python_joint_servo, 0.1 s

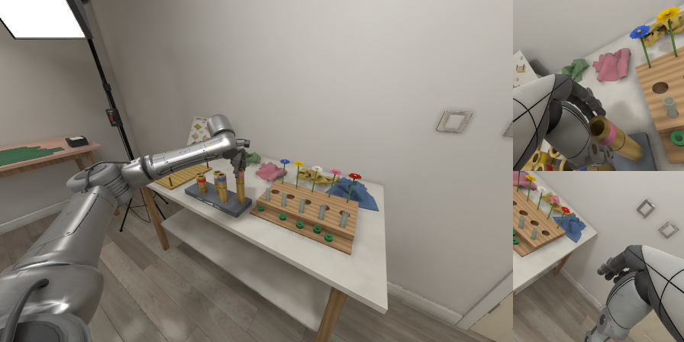R joints 14 106 31 111 -76 91 -148, 413 -382 371, 0 0 -100, 100 0 0, 104, tips 9 -10 133, 25 112 135, 7 113 135, -11 113 131. L joints 66 67 -49 104 60 -81 58, 726 334 186, 1 -1 -100, -99 -14 -1, 44, tips 14 -20 134, 26 -80 136, 7 -80 136, -11 -43 68. Torso joints 611. Base. Head 21 27. Camera 140 32 520, 83 32 -45, 36 -93 0
right.servo_j([0.237, 1.853, 0.536, 1.934, -1.325, 1.588, -2.588])
right.gripper.move(0.104)
right.move_thumb(0.009, -0.010, 0.133)
right.move_index(0.025, 0.112, 0.135)
right.move_middle(0.007, 0.113, 0.135)
right.move_ring(-0.011, 0.113, 0.131)
left.servo_j([1.156, 1.163, -0.855, 1.813, 1.048, -1.415, 1.008])
left.gripper.move(0.044)
left.move_thumb(0.014, -0.020, 0.134)
left.move_index(0.026, -0.080, 0.136)
left.move_middle(0.007, -0.080, 0.136)
left.move_ring(-0.011, -0.043, 0.068)
torso.move(0.611)
base.move(0.000, 0.000, 0.000)
head.move(0.364, 0.466)

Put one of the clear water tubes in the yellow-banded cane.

left.servo_j([1.179, 1.163, -0.847, 1.805, 1.066, -1.434, 0.999])
left.gripper.move(0.035)
left.move_thumb(0.014, -0.024, 0.133)
left.move_index(0.025, -0.077, 0.135)
left.move_middle(0.007, -0.078, 0.135)
left.move_ring(-0.011, -0.043, 0.071)
